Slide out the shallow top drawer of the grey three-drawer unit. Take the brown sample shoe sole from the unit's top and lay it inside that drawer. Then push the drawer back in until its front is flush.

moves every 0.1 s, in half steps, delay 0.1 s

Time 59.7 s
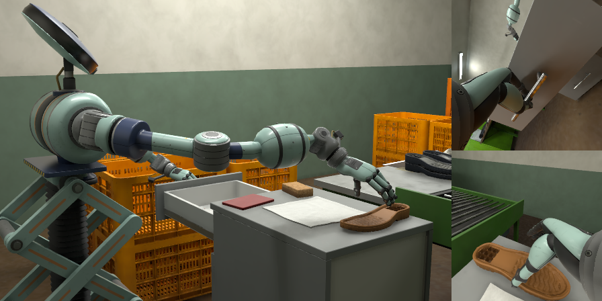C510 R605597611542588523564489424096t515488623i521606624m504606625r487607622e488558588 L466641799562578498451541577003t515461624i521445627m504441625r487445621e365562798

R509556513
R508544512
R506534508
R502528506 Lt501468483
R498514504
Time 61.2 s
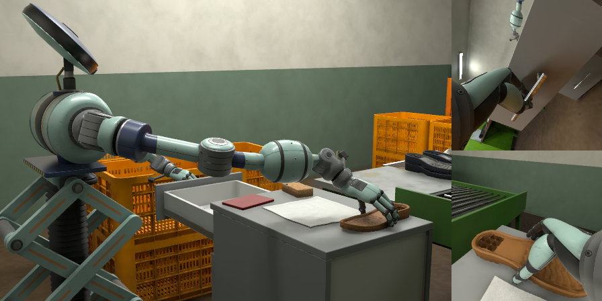C510 R609612615542588523563489423093t515493624i521600625m504601625r488602622e491564600 L466641799562578498451541577003t515461624i521445627m504440625r487445621e365562798

Rt500506500i500495500m500495500r500495500
Rt500504500i500495500m500495500r500495500
Rt500504500i500495500m500495500r500495500
Rt500501500i500495500m500495500r500501500 Lt500468482i498522491
Ri500495500m499500500r500501500
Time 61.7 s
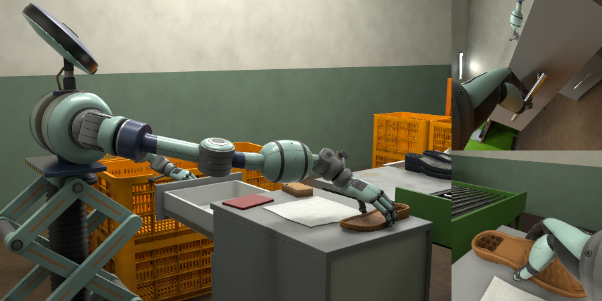C510 R609612615542588523563489423081t515498624i521592625m504595625r488596621e491564600 L466641799562578498451541577003t515461624i521445627m504440625r487445621e365562798

Rt500502500i500499500m500499500r500499500
Rt500516501i500493501m500496500
Rt501530500i500486501m501491500r500496501 Lt500468483i496520492
Rt501538497i499480499m500488499r500494501
R492490498
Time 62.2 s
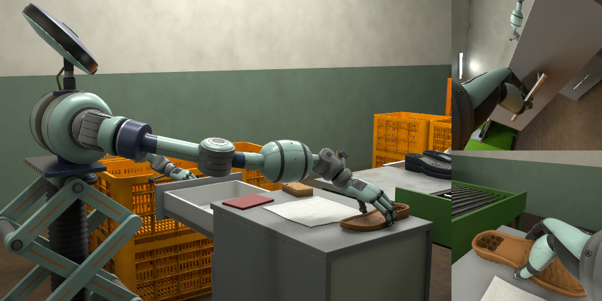C510 R609612615542588523563489423076t515501625i521590626m504594625r487596622e491564600 L466641799562579498450541576003t515461624i521445627m504441625r487446621e365562798

R492478498t501536496i499479498m500488499 L495504503t501467482i499523490
R488458501i500480499r500495500
R479442502
R472432502r501495500 Lt502468483i498520492
R471434500
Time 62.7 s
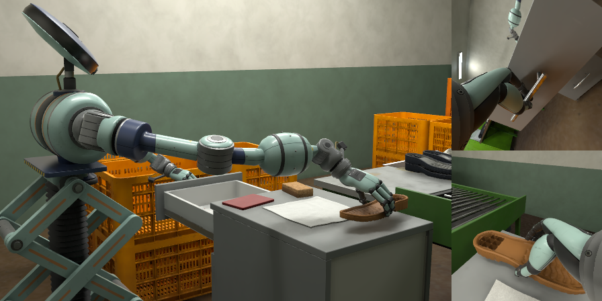C510 R607603615542588522563489423069t515505625i521588625m504591625r487593622e490561596 L466641799562579498451541577002t514461623i522446627m504441625r488445621e365562798

R474444501t502532496r500494500
R478460500
R484474501
hold
hold
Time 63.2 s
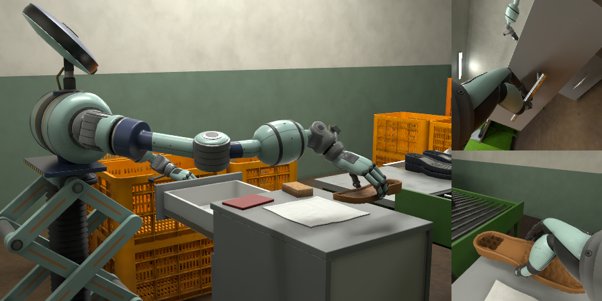C510 R603592615542588523563489423068t515506625i521587626m504590625r487591622e488558588 L466641799561579498450541577003t514461624i521445627m504441625r488445622e365562798

hold
R484496516
R471496532e505502514
R458496552e503504512
R447496568e505504514
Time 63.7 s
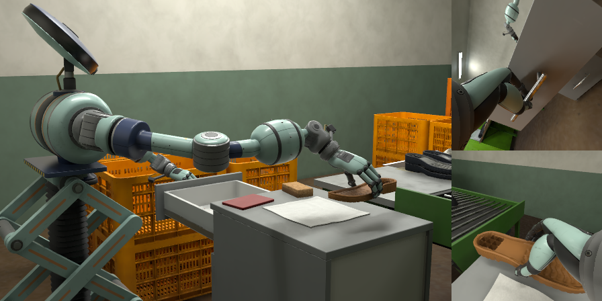C510 R599592619542588522563489423068t515506625i521586626m504590625r487591622e487558587 L466641799561579498450541577003t514461624i521445627m504441625r488445621e365562798

R437496581
R430496586500502500500
R428498590
R431498590
R431498590e519506550
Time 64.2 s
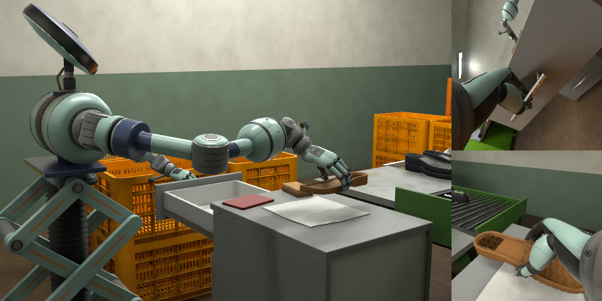C510 R582592641543588522562489423067t515506625i521586626m504590625r487591622e487559586 L466641799561579498450541577003t514461624i521445627m504441625r488445622e365562798

R429498592500502500500
R429496592
R429498592
R429498592
R431498590e518508580
